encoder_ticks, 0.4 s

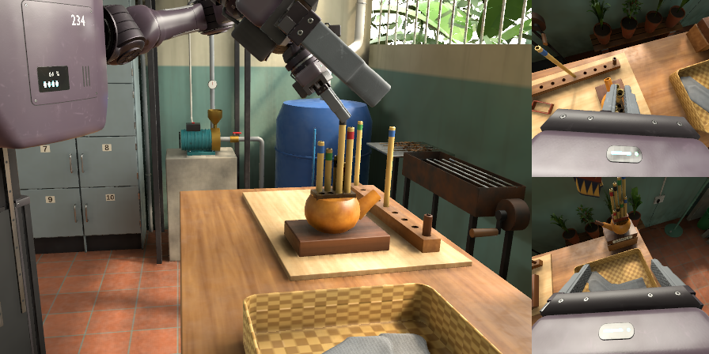R joints -32 136 33 99 -30 7 132, 670 -244 401, 74 20 -65, 26 -96 1, 110. L joints 127 72 -116 120 -68 -18 -40, 548 321 296, 64 8 -77, 12 -99 0, 13. Torso joints 748. Base. Camera 740 -691 431, -32 91 -26, 94 34 1
1689,3598,2424,3178,1703,2123,3549,110,3491,2867,724,3409,1277,1843,1598,13,748,0,0,2048

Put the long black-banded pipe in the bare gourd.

1689,3598,2424,3177,1703,2123,3549,110,3469,2872,716,3412,1301,1822,1589,0,748,0,0,2048
